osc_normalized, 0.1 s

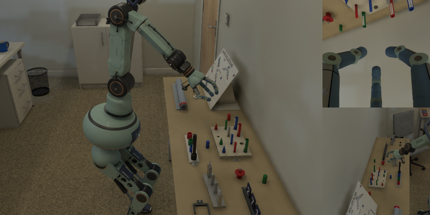R 460 -38 1063, 74 -6 -67, 46 77 45, 38, tips 0 -27 147, 23 13 147, -23 14 147. Base. Camera 588 -1475 1793, -23 84 -49, 97 26 -1

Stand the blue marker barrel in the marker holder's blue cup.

[0.025, 0.032, -0.022, 0.061, -0.022, -0.067, 0.46, 0.000, 0.000, 0.000, 0.000, 0.000, 0.000, 0.000, 0.000, 0.000, 0.000, 0.000, 0.000]
